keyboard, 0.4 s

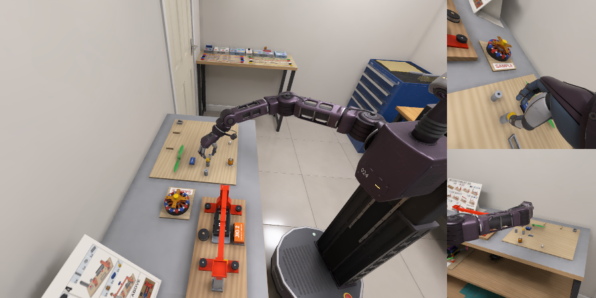R -42 670 710, 0 100 0, -91 0 -41, 29, tips 13 18 105, 20 60 106, 5 60 106, -9 34 55, -18 33 50. Base. Camera 1614, 3 66 75, 100 -4 0

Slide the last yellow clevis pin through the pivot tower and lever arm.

> f8 w6
